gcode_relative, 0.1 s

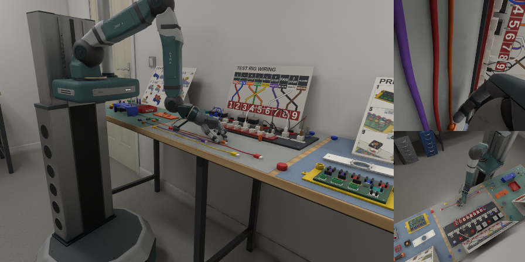R 562 199 11, 78 -26 -57, 31 95 0, 11, tips 13 29 124, 15 65 125, 6 43 74. Base. Camera 963 -596 297, -52 81 -27, 83 55 3

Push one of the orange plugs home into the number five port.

G91 G1 X0.0 Y0.0 Z0.0 A0.0 B0.0 C0.0 S6.3
M100 (thumb) -0.2 5.3 -0.2
M100 (index) 0.4 -3.6 0.2
